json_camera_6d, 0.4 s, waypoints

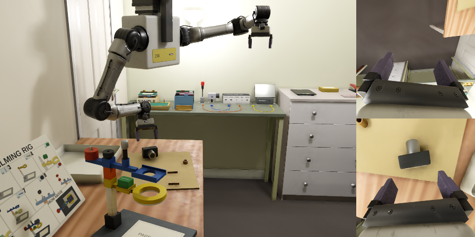R -172 107 1756, 17 96 -21, -94 9 -33, 94. L 441 -390 1699, 0 98 20, -93 -8 36, 94. Base. Camera 691, 0 -96 -28
{"right": {"position": [-0.172, 0.107, 1.756], "rotation": [0.294, -0.252, -0.922, -0.941, 0.095, -0.326], "gripper": 0.094}, "left": {"position": [0.441, -0.390, 1.699], "rotation": [-0.372, 0.187, -0.909, -0.928, -0.078, 0.364], "gripper": 0.094}, "base": [0.000, 0.000, 0.000]}

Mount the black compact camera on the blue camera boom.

{"right": {"position": [-0.160, 0.184, 1.739], "rotation": [0.294, -0.250, -0.922, -0.941, 0.095, -0.326], "gripper": 0.094}, "left": {"position": [0.441, -0.390, 1.699], "rotation": [-0.372, 0.187, -0.909, -0.928, -0.077, 0.364], "gripper": 0.094}, "base": [0.000, 0.000, 0.000]}
